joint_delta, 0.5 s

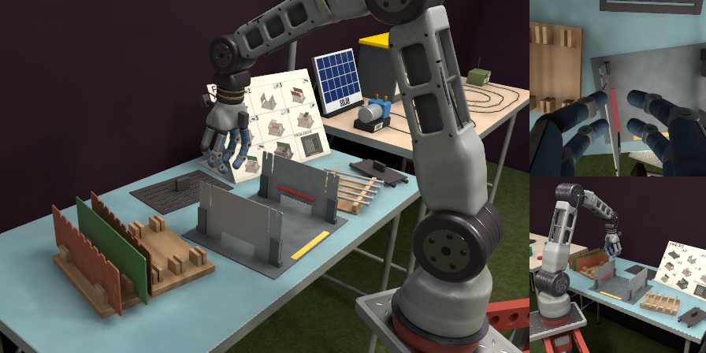R joints 60 17 104 -1 55 96, 578 -454 194, 3 -7 -100, -91 -42 0, 21, tips 18 -18 146, 18 19 146, -18 18 146, -18 -19 146. Torso joints 293. Base. Camera 972 585 681, -39 -82 -42, -91 41 6

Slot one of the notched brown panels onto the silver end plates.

R370552442479487670501i500501500m500501500r500500500 B500500500
